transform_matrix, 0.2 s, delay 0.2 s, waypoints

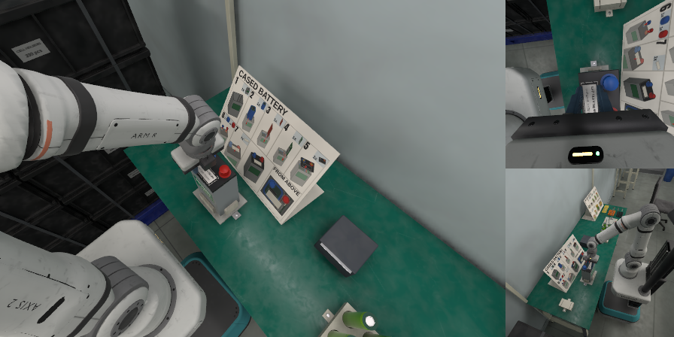R 372 121 1004, 2 25 -97, 100 -10 0, 26. Base. Camera 228 -207 1537, 37 35 -86, 69 -73 0
matrix: 0.094 0.995 0.024 0.372 0.963 -0.097 0.253 0.121 0.254 -0.001 -0.967 1.004; gripper: 0.026
base: 0.000 0.000 0.000

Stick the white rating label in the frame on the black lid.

matrix: 0.084 0.996 0.022 0.372 0.963 -0.087 0.255 0.121 0.256 0.000 -0.967 1.006; gripper: 0.029
